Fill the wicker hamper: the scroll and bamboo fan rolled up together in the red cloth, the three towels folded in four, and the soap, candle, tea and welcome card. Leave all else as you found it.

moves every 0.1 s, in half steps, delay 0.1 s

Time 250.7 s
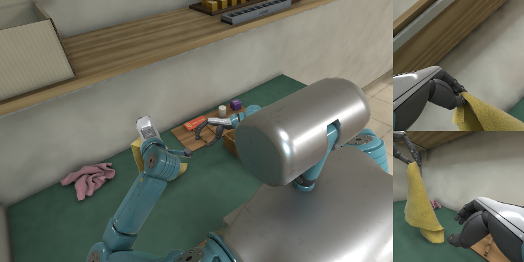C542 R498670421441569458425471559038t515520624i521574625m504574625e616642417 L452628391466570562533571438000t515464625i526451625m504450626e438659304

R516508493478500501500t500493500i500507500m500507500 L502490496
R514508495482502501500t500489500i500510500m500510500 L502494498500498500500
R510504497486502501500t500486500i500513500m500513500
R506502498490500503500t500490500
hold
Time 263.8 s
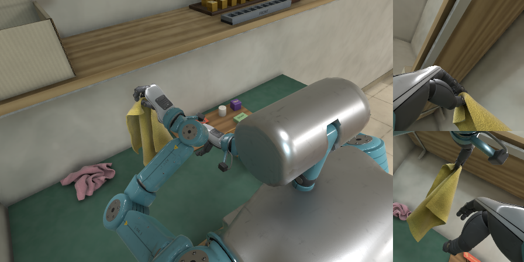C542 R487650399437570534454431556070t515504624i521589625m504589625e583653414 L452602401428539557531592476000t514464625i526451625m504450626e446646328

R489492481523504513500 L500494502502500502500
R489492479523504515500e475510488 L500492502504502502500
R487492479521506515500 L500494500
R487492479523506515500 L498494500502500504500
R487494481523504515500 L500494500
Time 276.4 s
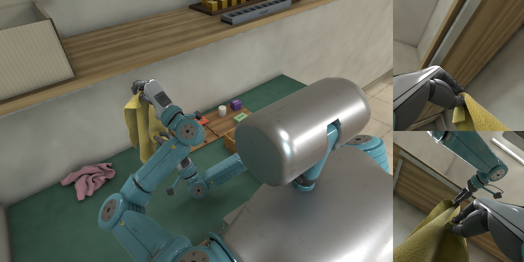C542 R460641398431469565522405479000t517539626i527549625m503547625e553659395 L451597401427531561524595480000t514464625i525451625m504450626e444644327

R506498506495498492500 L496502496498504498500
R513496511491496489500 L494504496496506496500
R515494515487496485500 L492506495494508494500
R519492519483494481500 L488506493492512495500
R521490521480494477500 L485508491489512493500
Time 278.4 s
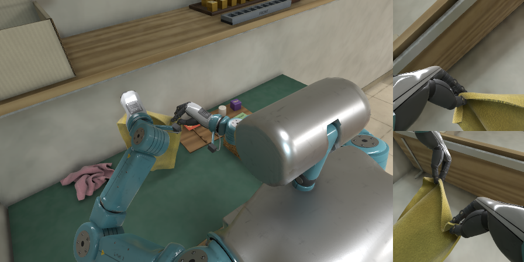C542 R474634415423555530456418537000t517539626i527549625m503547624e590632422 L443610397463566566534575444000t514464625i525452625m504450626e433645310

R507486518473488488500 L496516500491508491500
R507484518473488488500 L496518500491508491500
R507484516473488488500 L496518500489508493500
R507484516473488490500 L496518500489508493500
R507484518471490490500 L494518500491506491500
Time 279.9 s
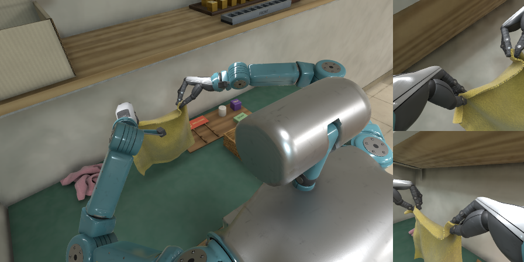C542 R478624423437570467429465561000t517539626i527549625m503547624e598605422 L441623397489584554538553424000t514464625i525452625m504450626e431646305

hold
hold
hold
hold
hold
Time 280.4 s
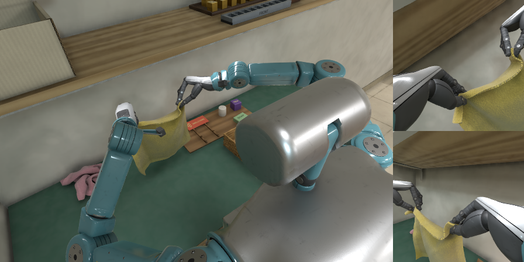C542 R478624423437570466428466561000t517539626i527549625m503547624e598605422 L441624397489584553538553424000t514464625i525452625m504450626e431646305

hold
hold
hold
hold
hold
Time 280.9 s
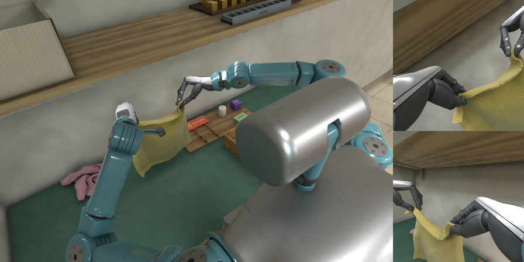C542 R478624423437570466428466561000t517539626i527549625m503547624e598605422 L441623397489584553538553424000t514464625i525452625m504450626e431646305

hold
hold
hold
hold
hold
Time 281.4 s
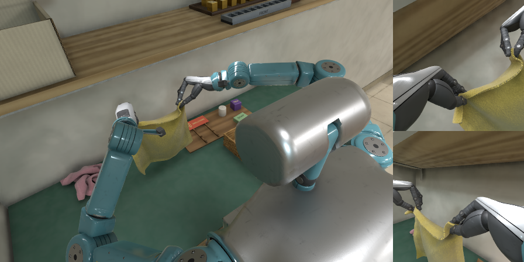C542 R478624423437570466428466561000t517539626i527549625m503547624e598605422 L441623397489584553538553424000t514464625i525452625m504450626e431646305

hold
hold
hold
hold
hold
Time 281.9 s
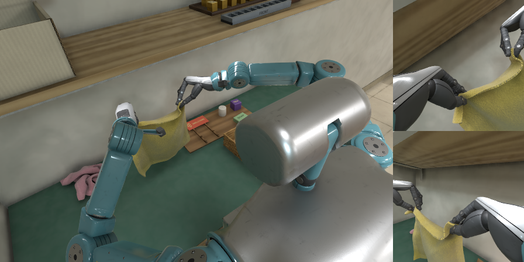C542 R478624423437570466428466561000t517539626i527549625m503547624e598605422 L441623397489584553538553424000t514464625i525452625m504450626e431646305

hold
hold
hold
hold
hold
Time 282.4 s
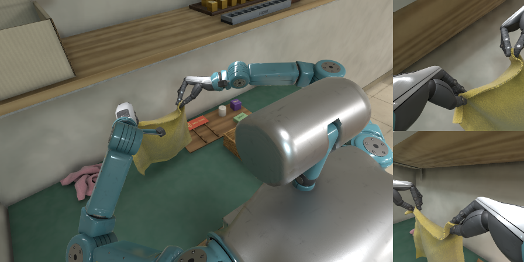C542 R478624423437570466428466561000t517539626i527549625m503547624e598605422 L441623397489584553538553424000t514464625i525452625m504450626e431646305

hold
hold
hold
hold
hold
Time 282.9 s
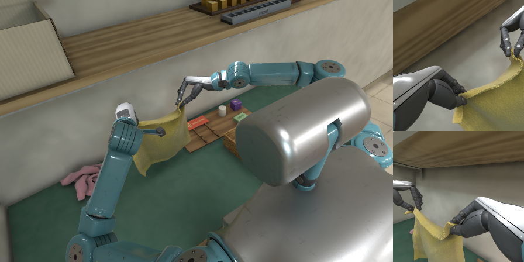C542 R478624423437570466428466561000t517539626i527549625m503547624e598605422 L441623397489584553538553424000t514464625i525452625m504450626e431646305

hold
hold
hold
hold
hold
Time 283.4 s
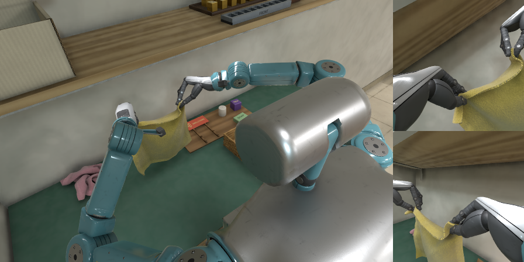C542 R478624423437570466428466561000t517539626i527549625m503547624e598605422 L441623397489584553538553424000t514464625i525452625m504450626e431646305

hold
hold
hold
hold
hold
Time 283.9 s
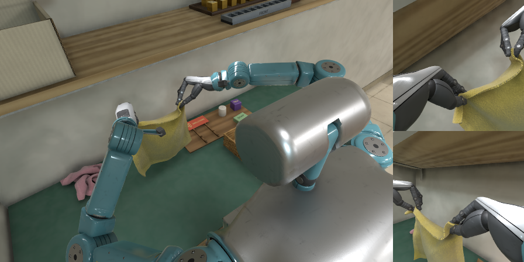C542 R478624423437570466428466561000t517539626i527549625m503547624e598605422 L441623397489584553538553424000t514464625i525452625m504450626e431646305

hold
hold
hold
hold
hold
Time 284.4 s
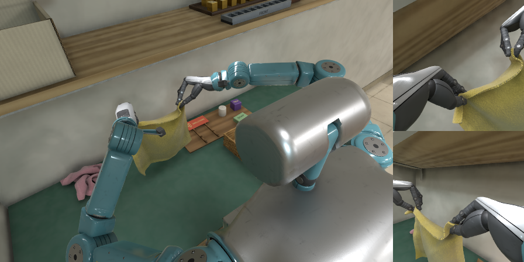C542 R478624423437570466428466561000t517539626i527549625m503547624e598605422 L441623397489584553538553424000t514464625i525452625m504450626e431646305

hold
hold
hold
hold
hold
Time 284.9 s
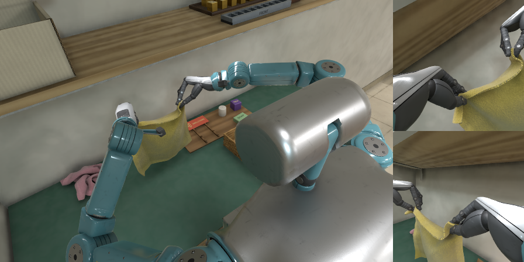C542 R478624423437570466428466561000t517539626i527549625m503547624e598605422 L441623397489584553538553424000t514464625i525452625m504450626e431646305

hold
R492500505 L488500505
R481500511500502500500 L475500512
R469502520e472498500 L461502517498500498500
R462506525500504500500e462494498 L449506519
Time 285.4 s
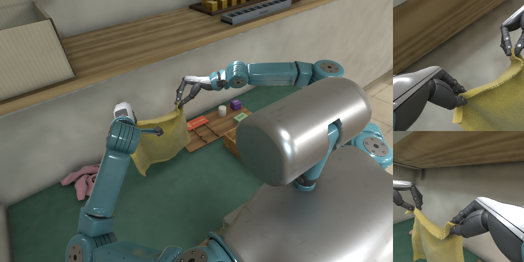C542 R475624425437570466429466561000t517539626i527549625m503547624e594605422 L438624398489584553538553424000t514464625i525452625m504450626e431646305

R458510527500506500500 L443510522498500498500
R458514525500506500500 L443514520
R467520520 L457518515498500500500
R481524513500504502500 L472524508
R494532502 L490534501
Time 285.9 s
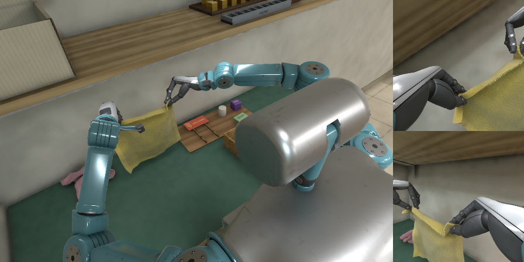C542 R465628431436570468431466564000t517539626i527549625m503547624e585607422 L425627403490585551538551423000t514464625i525452625m504450626e431646304

R504542494 L501542492
R509554487 L509552485
R513560481 L513560481
R517560477 L515560477
R516554475500500498500 L516554475498500498500
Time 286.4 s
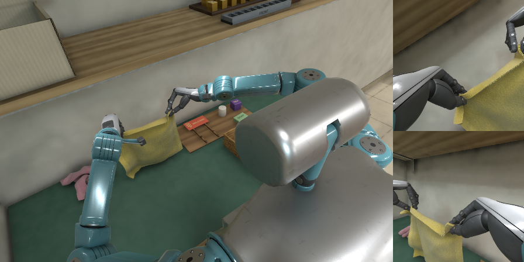C542 R467640428435570469432465565000t517539626i527549625m503547624e588616423 L426640400490585551538551423000t514464625i525452625m504450626e432654296

R518548473498500498500 L518548473496500498500
R520542469498500496500 L520542471494500498500
R524538464496500496500 L524538466490500497500e500506470
R526536462496500494500 L526536462486498495500e496502472
R529536460494502494500 L527534460484498495500
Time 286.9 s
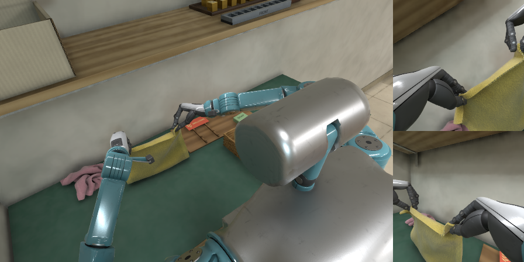C542 R473652420437571468431469566000t517539626i527549625m503547624e593626423 L432652392492588546540546420000t514464625i525452625m504450626e433658287

R529534456493502492500 L529534460484500495500
R529532456493502492500e520520497 L529532458484500493500
R531530456493502492500e520516497 L529530456482500493500
R531530454493502492500e520520495 L529528458482500495500
R529530456494502494500e518520495 L529528460484500493500
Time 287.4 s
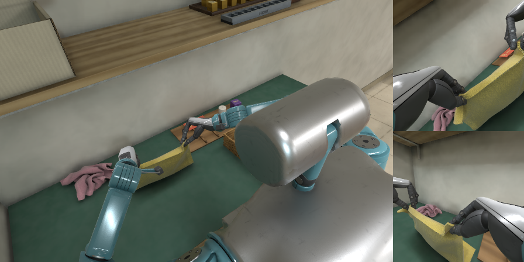C542 R481661408441573465431477569000t517539626i527549625m503547624e599633422 L440661380496594532542531415000t514464625i525452625m504450626e433658282

R529528458494502494500 L527528458484500493500
R529528458494502494500 L527526458484500493500
R531524458494502494500 L531526460484500495500
R533526456494502494500 L531524460484500495500
R533524456494502494500 L531524458484500493500
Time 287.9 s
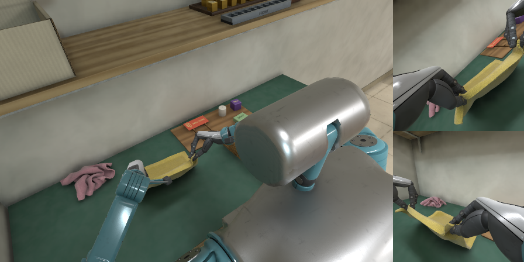C542 R489668397443573462432484571000t516539626i527549625m503547624e603639420 L448668369501598519544516412000t514464625i525452625m504450626e433659277

R531522458494500494500 L531522460484500493500
R530518462496500494500e512510495 L530518464486500493500
R526516468496502494500e510506497 L524516470488500495500
R518512475 L517512477490500497500
R513508483498500498500 L511508485492500497500
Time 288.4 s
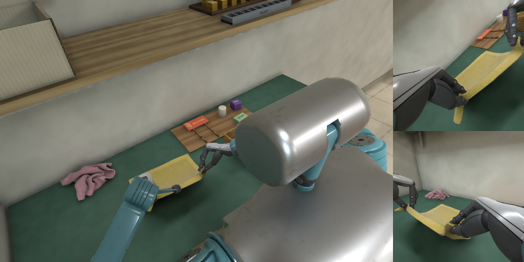C542 R497673387446574460433491573000t516539626i527549625m503547624e606642419 L456674359507600506545503411000t514464625i525452625m504450626e433659275

L508504493
R502502498 L502500498
hold
hold
hold
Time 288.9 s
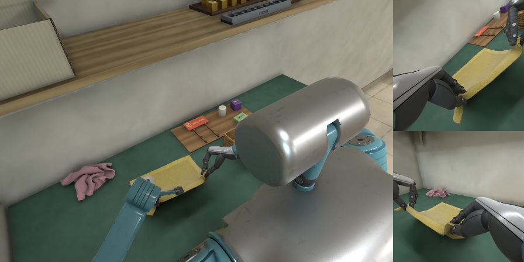C542 R498674385446574459432491573000t516539626i527549625m503547624e607643419 L457674357508600504545500411000t514464625i525452625m504450626e433659276

hold
R498498504500502498500 L496498506
R495498508498506494500 L493498512498498500500
R489496515495508490500 L487498521496498502500
R485496521495510488500 L482498531496498502500
R482496529493512486500 L475498540494498500500
R478498535491512485500 L473498544492496499500
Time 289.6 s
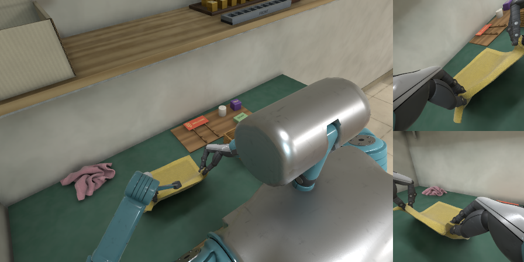C542 R496674388449576460436497577000t516539626i527549625m503547624e603641420 L454674362507600502546498411000t513464625i525452625m504450626e433659281

R477498540491512487500 L471498548490496499500
R477498540491510489500e474476508 L471498548490498497500
R477502544489506489500 L471500550490500495500
R473506548487502489500 L471504550488500493500
R473510552485500489500 L471510550486500493500
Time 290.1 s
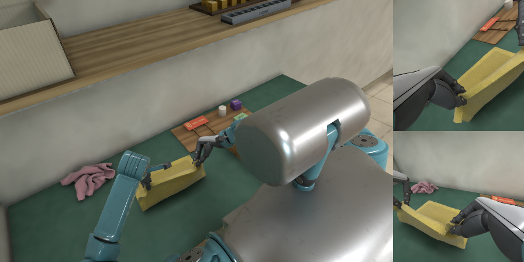C542 R489674399455578457444513582000t516539626i527549625m503547624e594635422 L446674375511599492547487413000t513464625i525453625m504450626e434656297

R473510552485500491500 L473512550483500491500
R473512550483500491500 L473514548481500491500
R475518546483500489500 L475518546481500491500
R477526544483500487500 L475526544481500491500
R477532542483500487500 L477534542483500491500
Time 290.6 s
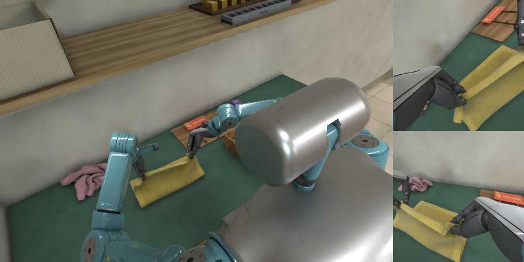C542 R482678412463575445446531578000t516539626i527549625m503547624e586634421 L439678387519595475545469416000t513464625i525453625m504450626e438651313

R479538539483500489500 L479538539483500491500
R482540535483500489500e457512489 L480540535483500491500
R488540527487500491500e463510488 L484538527486500493500
R489534521491502493500e469510490 L487536521490500495500
R493528514494502494500e475510492 L491528513494498498500
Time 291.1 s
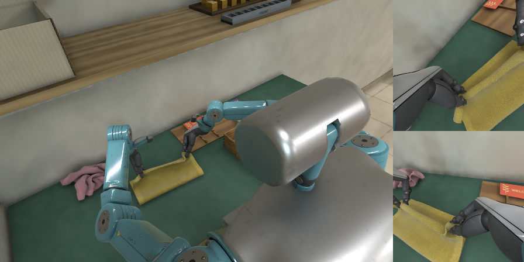C542 R478687420471570434449547572000t516539626i527548625m503547624e576637418 L434687396527588461541453422000t513464625i525453625m504450626e444646326

R495518508496500496500 L495518508496498500500
R498508504 L498508502498500500500
L498502500
hold
hold
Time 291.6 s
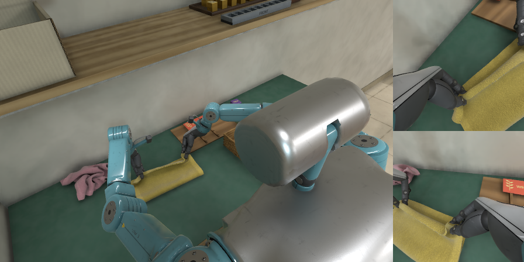C542 R477690422472568433451550571000t516539626i527548625m503547624e573638417 L434690397528587459541450424000t513464625i525453625m504450626e445645328

L500500500
R502498498 L502498496
R506492494 L503492492
R509486485 L507486486
R513480479 L511480479
R514478475 L513478477
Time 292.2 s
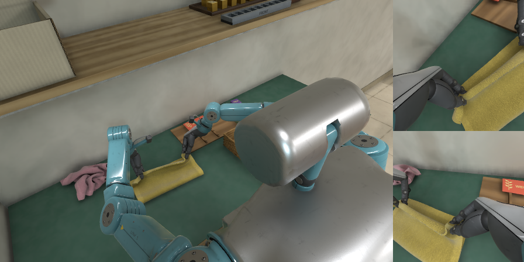C542 R478688419472569433451550571000t516539626i527548625m503547624e576637419 L435688395528587459542451424000t513464625i525453625m504450626e443646325

R514476473 L512478475
R514482475 L513482477
R513486479 L511486481
R509492487 L507492488
R505496492 L503496492
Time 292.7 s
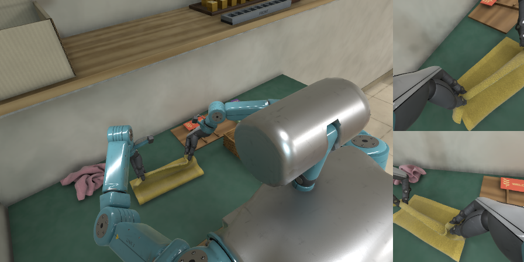C542 R482684413472569433451550572000t516539626i527548625m503547624e581635420 L438683389528587459542451423000t513464625i525453625m504450626e441648321

R502504498 L500504498
R498514504 L498514504
R495522510 L495522510
R491526515498500500500 L491526515498500498500
R491524517496500498500 L491526517496500498500
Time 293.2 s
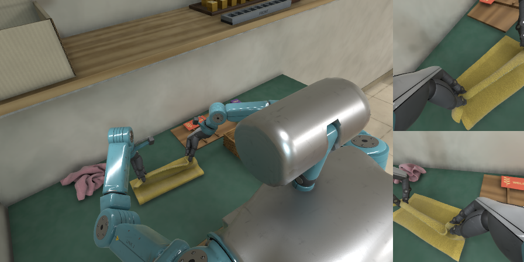C542 R481687414472568433451550571000t516539626i527548625m503547624e580637419 L437687390528587459541450424000t513464625i525453625m504450626e442649322

R491520515494500494500 L491522517494500496500
R495514512494500494500 L493514512492500497500
R495510508494500496500 L495508508494500496500
R498506506496500496500 L496506504496500498500
hold
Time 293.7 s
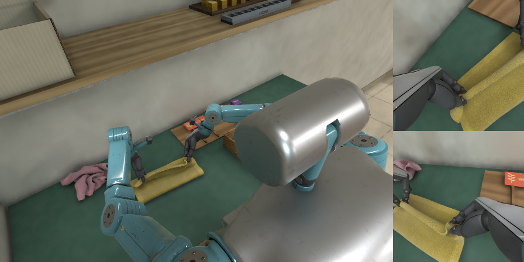C542 R480691417474565429453556568000t516539626i527548625m503547624e575639418 L436691393531583454540445427000t513464625i525453625m504450626e445646328

hold
L500500500
hold
R500496498 L502496498
R504488496502500502500 L504488494502500502500
R507478489504500504500 L505478488504500502500
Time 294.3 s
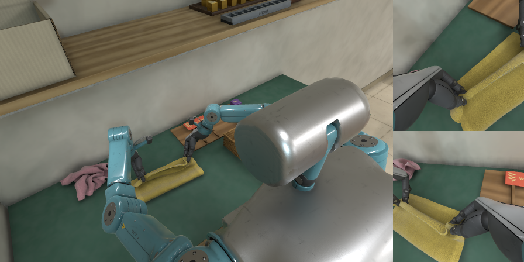C542 R480690417474566429453555568000t516539626i527548625m503547624e576638418 L436690393531583454540445427000t513464625i525453625m504450626e445646327

R511468483506500506500e525480512 L509468483506500504500
R512462475508500505500 L512460475508500503500
R518458469510500505500 L518458467510500505500
R522462465512500507500 L519462461512500507500e473514450
R521470461513500509500 L521472459512500507500e472512446
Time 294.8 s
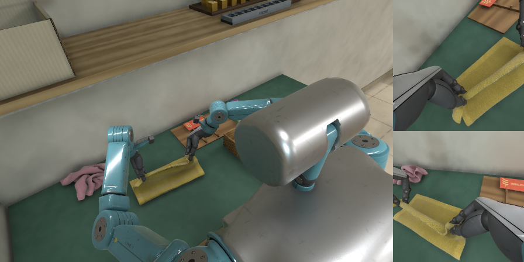C542 R484680410470570435450546573000t516539626i527548625m503547624e584633421 L440681386526589462543454422000t513464625i525453625m504450626e439650317

R525482454513500509500 L525482452514500507500e468508438
R531490446515498509500 L530490444516500507500e471512428
R534494440517498511500 L534494440516500507500
R534496438517500511500 L534496438517500509500
R525502454513500509500 L525502454514502507500
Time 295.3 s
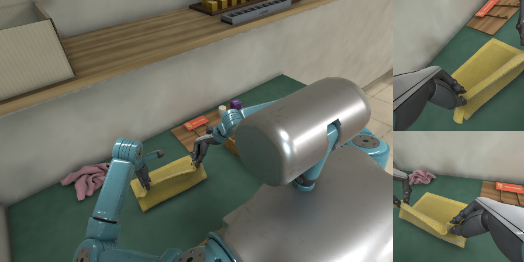C542 R491678396463575446446530579000t516539626i527549625m503547624e593633422 L447678372519595476546470416000t513464625i525453625m504450626e433654299

R511510481506500506500 L511510479508502503500
R497514508 L495514508500500500500
R482512533496498496500 L482512533494500496500
R473508548487498491500 L475508550488500493500
R469506554481500487500 L469508554481500489500
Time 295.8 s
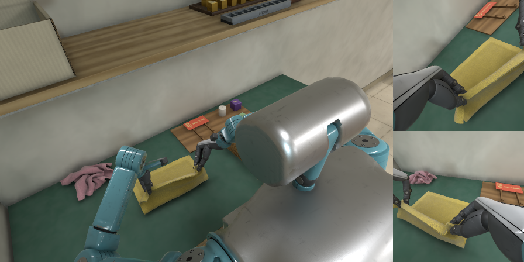C542 R489680399464575445446531578000t516539626i527549625m503547624e592634422 L446680375519595475545469416000t513464625i525453625m504450626e434654301

R471508554481500487500e464486500 L469508554479500489500
R473510552483500489500e462492498 L471512552481500491500
R475518548485500491500e462500496 L473520548486500493500
R475530544487500491500e459514491 L475530544488500493500
R478534537489500491500e459518489 L478534537488500495500
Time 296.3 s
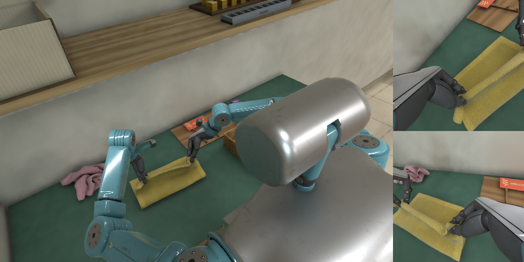C542 R482684412471569433450548572000t516539626i527548625m503547624e582634421 L439685388528587460541452423000t513464625i525453625m504450626e439648318

R484534529489502493500e465516488 L482534531490500495500
R489528523492502495500 L487528523492500497500
R493520516494500496500 L491520515494500498500
R497512508 L495514508496500498500
R498506504500500498500
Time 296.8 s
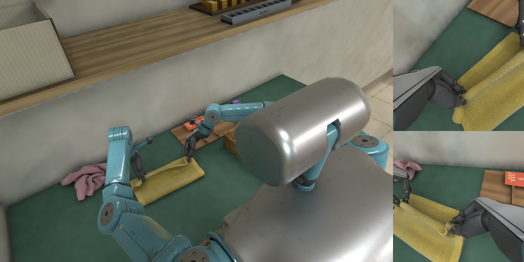C542 R480691417474565429452556568000t516539626i527548625m503547624e575637418 L436691393531583453539444427000t513464625i525453625m504450626e444644327

hold
R500500500
hold
hold
R500498504t501520492i493491496m501498498 L498500502t504480493i495508496m500505497
R498498506500500502500t500512496i494496498m501501500 L498498504t503488497i496502499m500501499
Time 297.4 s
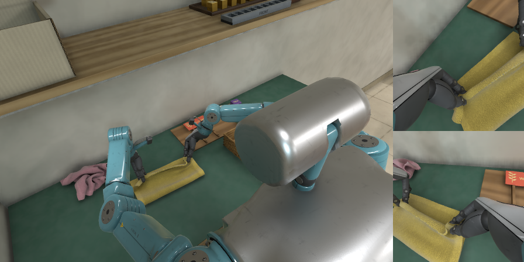C542 R479691417475566429453556568000t515539625i526549625m503548624e575637418 L436691393531583454539444427000t513464625i524453625m504450626e444644328

R496498506502500502500t500499499i495506500m501509501 L498496504502500502500t502499499i497491500m500492499
R498498504t501501499i498502500m501503501 L496498504t503496499i499495500m501497499
R496496504502500502500t501496499i498505498m501508500 L496500504502500502500t503502499i499491499m501492499
R496498504t501499499i499502499m500504500 L496498506t502500500i499495500m500496500
R498498504t501493499i499508498m500510500 L498498506502500500500t501507500i498490499m500492500
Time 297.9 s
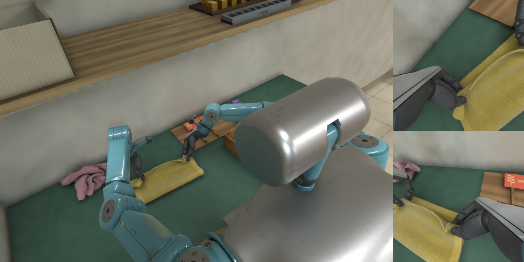C542 R479690418474566430452554569003t514538624i521555625m504556625e574637418 L435691395530584455540446426006t515464624i521443625m504442625e444644328

R498498504502500500500t501496500i500505500m500503500 L498498506502500500500t500503500i499495500m500498500
R496498506502500502500t500492500i500508500m500506500 L498498504502500502500t499508500i500494500m500494500
R496498504502500502500t500496501i501503501m500502500 L496498504502500502500t499503500i501499501m500498500
R496498504t500491501i500507501m500508500 L496498504t500508500i501495500m500493500
R496498504502500502500t500497500i500502500m500503500 L496496506502500500500t500502500i501499500m500498500
